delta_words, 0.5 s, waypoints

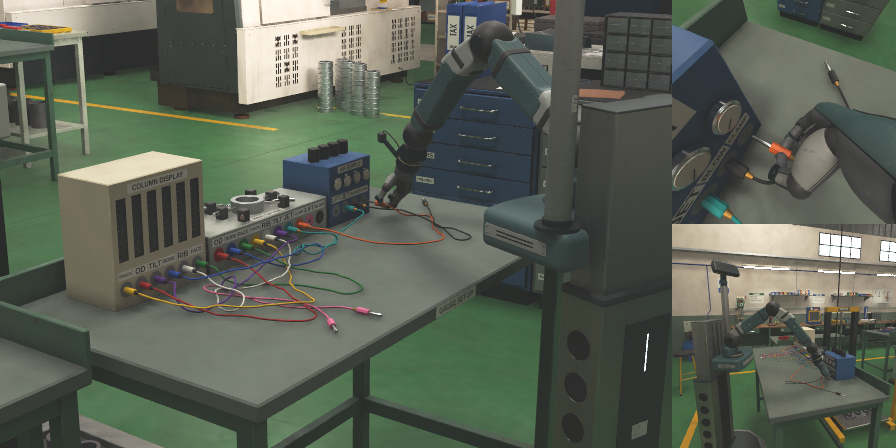R 114 736 2651, -64 76 -13, 45 50 74, 1, tips 18 34 106, 18 56 108, 7 45 62. Base. Camera 767, 0 28 96, 100 0 0

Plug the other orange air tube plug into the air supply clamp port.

R left 5 away 4 tipnear 3 tipright 2 close 1t502508496i503488492m500500501 B500500500
